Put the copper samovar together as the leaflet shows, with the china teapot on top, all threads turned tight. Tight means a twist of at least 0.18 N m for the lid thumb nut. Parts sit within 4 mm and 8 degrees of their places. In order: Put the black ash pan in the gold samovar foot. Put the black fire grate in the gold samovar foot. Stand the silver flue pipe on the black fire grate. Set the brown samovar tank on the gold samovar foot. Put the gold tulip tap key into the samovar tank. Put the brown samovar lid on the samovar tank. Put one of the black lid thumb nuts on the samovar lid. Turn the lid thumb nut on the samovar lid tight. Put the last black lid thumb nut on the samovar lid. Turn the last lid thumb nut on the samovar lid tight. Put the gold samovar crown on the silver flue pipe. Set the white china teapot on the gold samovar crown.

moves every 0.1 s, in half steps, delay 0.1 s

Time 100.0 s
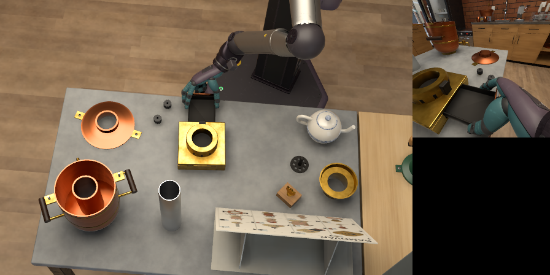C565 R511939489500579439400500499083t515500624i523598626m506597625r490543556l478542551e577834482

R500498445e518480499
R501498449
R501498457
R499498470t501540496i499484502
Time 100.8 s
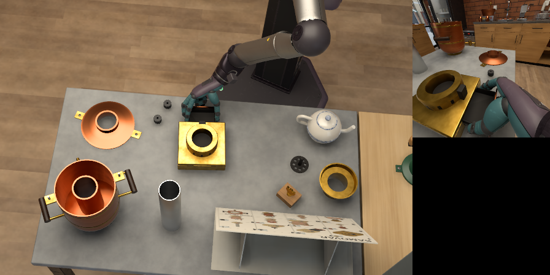C565 R511939477501579438400500499083t515500624i523598626m506597625r490543556l478542551e580830482

Rt500530499i500488502m500483500
Rt500510501i500496501m500494500
Rt500499500i500501500m500501500
Rt500497500i500503500m500503500
Rt500496500i500503499m500505500
Rt501493499i500504499m500506500r500498505l500498504
R500500502i500505499m500503500r500499504l500499503
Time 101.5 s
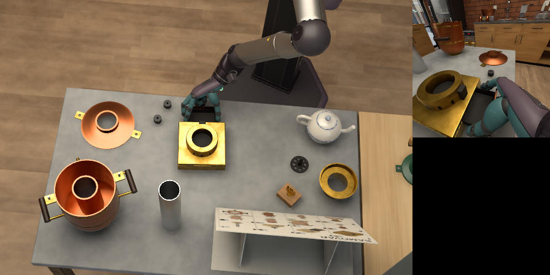C565 R511939477501579438400500499090t515496624i524601626m506601625r490543556l478542551e580830482

Ri500506498r500498507l501498506
R500498502t500499500i500503499
R498480502i500498501r500500505l500499504
R499464504i500497501r500500505l500500502
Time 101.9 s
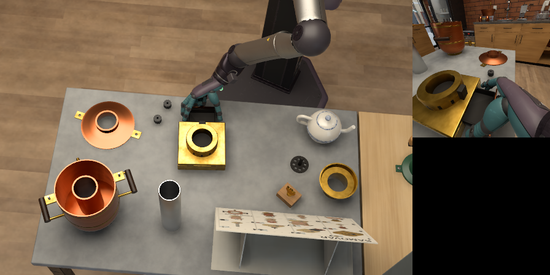C565 R511939477501579438400500499096t515490623i524606624m506604625r490541563l479539557e580830482

R498456513l500500502
R500460522r500499501
R499472539
R500484557e488508500
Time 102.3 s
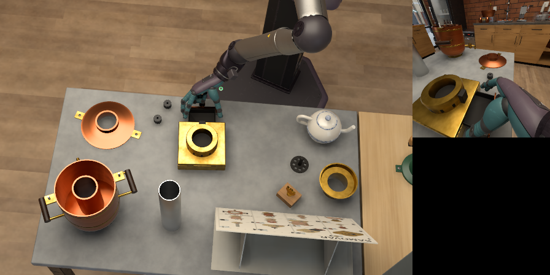C565 R511934478501579438400500499096t515490624i523603625m506604625r490541567l479539559e580825482

R499496577e482532501
R498502594e476544500
R498502594e472550503
R499502584e470544503
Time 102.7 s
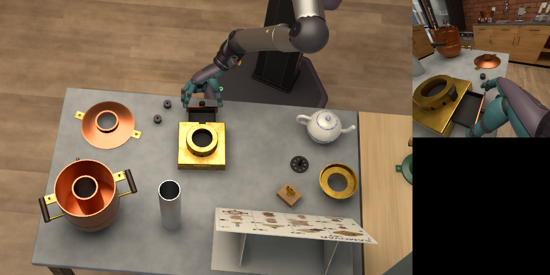C565 R511933490500579439400500499096t515490624i523603625m506604625r490540566l479539560e576829482

R500502557e480534503
hold
hold
hold
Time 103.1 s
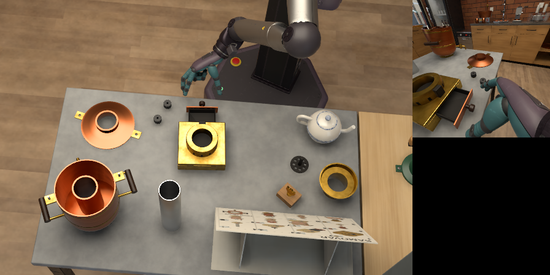C565 R511933498501579438400500499096t515490624i523603625m506604625r490540566l479539560e574833482

hold
hold
R500506502t500515501i500488500m500489500
R500512500
R500520498t500513500i500489500m501489500
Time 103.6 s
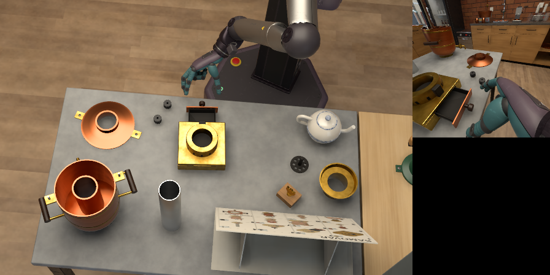C565 R511933499501579438400500499084t515498625i523596626m506598626r490540566l479539560e574834482

R498522498t500510500i500489500m501488500
R498522498t500505500i500495500m500489500
R498522500t500505500i500496500m500495500
R500522498t500503500
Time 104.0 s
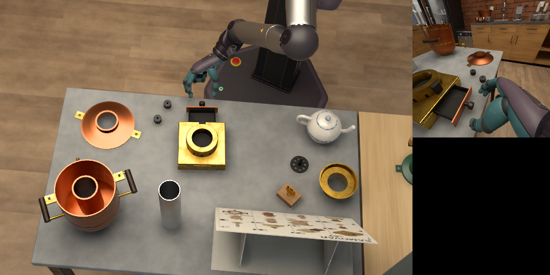C565 R511937498501579438400500499060t515510625i523585626m506584626r490540566l479539560e573836482

R501522494t500514499i500494500m500495499r500501498l500500498
R500518488t500504500i500498500m500496500r500500499l501500500
R499514482t501513498i500492499m500491498r500500498l500500498e506504501
R500508476t500493500i500501500m500502500r500500501l500500501e510498500
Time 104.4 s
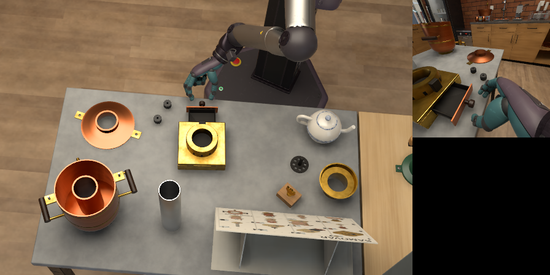C565 R511940497501579438400500499048t515518624i523581626m506580625r490540565l479539559e573838483

R499504472e512490498
R501500469e514486498
R500500465
R499500462
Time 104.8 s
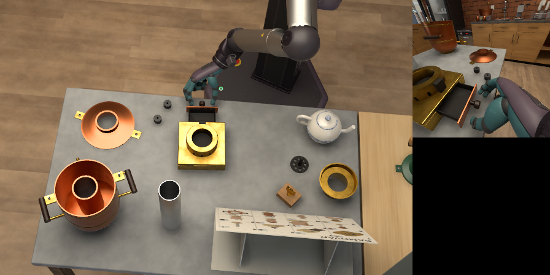C565 R511941492501579438400500499055t515512624i523582626m506582625r490540566l478539559e574837482

R499498460
R499498458
R500498455i501500500
R500500455
